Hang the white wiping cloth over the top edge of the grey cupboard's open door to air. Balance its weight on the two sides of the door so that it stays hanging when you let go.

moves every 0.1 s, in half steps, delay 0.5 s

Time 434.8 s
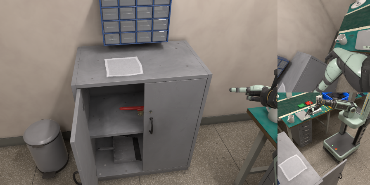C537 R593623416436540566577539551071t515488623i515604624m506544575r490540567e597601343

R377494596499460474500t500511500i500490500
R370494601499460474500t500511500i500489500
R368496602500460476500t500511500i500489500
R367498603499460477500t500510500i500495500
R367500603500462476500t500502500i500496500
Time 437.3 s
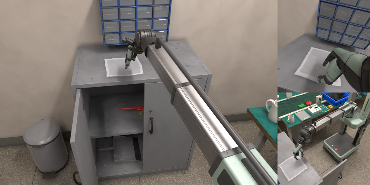C537 R479641497465594496494501600022t515521624i516573626m506543574r490540566e511597448

hold
hold
R503496501
hold
R503496501
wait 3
R501502502501500502500
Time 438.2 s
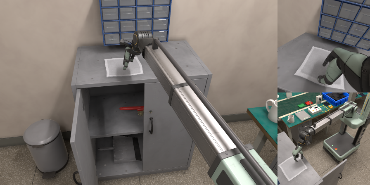C537 R478643498466594496493501600022t515521624i516573626m506543574r490540566e510599449

R499506503503500501500
R498510504
R498512504506500501500
R498512504506500501500
R497512502506500501500
R497512502506500501500
R497512502506500501500
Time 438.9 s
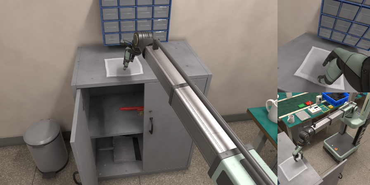C537 R478644498466594497493500600022t515521624i516573626m506543574r490540566e510600449

R499514503506500501500
R499514503506500501500
R499514503506500501500
R500512500504500499500
R500512500504500499500
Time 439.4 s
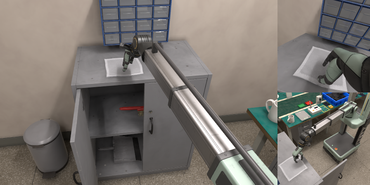C537 R477646499465594501493497600022t515521624i516573626m506543574r490540566e509603448

R500512500504500499500
R501512502
R501512502
R500514500
R502514499
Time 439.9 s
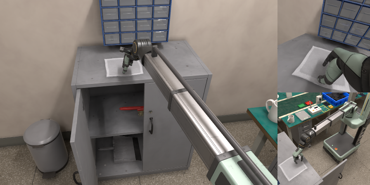C537 R477650499465594504493493599022t515521624i516573626m506543574r490540566e509607447

R502514499
R501498502
hold
Rt498498501
hold
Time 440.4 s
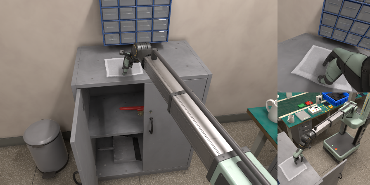C537 R477652499465594506493491599021t516522624i516573626m506543574r490540566e509610446

hold
hold
R502504499
R502506499
R502506499496500501500
R501506497490500500500
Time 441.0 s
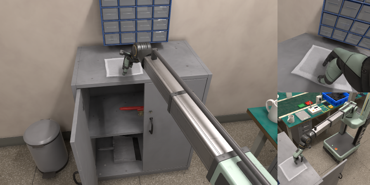C537 R477652499465594505493492599022t515521625i516573626m506543574r490540566e509610446

R501506497484500498500
R501506497483500500500t498497500
R501504497487500499500t498496500
Ri499500499
Rt498496500
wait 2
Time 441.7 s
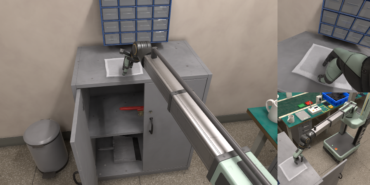C537 R477653499466594498493500600020t516523624i516573626m506543574r490540566e509608449

Rt499500500
R503504501t501510499i501492499m500500499r500500498
R503506501t502521495i502481496m500500497r500500497
Rt503531490i504471491
R500506500t503528490i504474490m500500497r500500497
R500502500i503482492m500500497r500500497
Rm500500497
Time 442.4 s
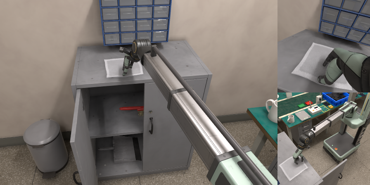C537 R477653498466594496493501600021t515522624i515571625m506543574r490540566e509608450

Rt501517493i498481492m500500497r500500497
Rt501518492i497481491m500500497
Rt501519492i498479490m500500497r500501497
Rt503521491i502477489m500500497r500501497
Rt504521491m500500497
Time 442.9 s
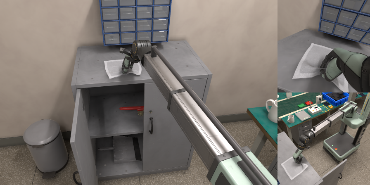C537 R477654498466594496493502600000t518541620i523556622m506543569r490540561e509608450

Rm500501498r500501498
Rt504522490i503476488
Ri503475488m500501499r500502499
hold
Rt505523490
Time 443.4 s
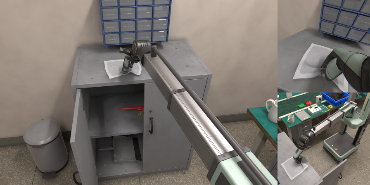C537 R477653498466594496493502600000t515541621i518556623m506544564r490541557e509608450

Rt505524489
Ri505474487
R503496501t505524489
R503484498
R503462491t505525489
R500436483500498500500t505525488i505473486
R494408473503490501500
R485390464510478500500
R474380455514468500500t505525488i505472486
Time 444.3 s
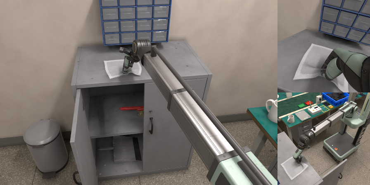C537 R477652498466594496493502600000t513541622i516556624m506545563r490543556e509607450

R466380446516462499500
R456384438517458500500
R449392433517456500500t505526487
R442404426517456500500i506472485
R438414419517456500500
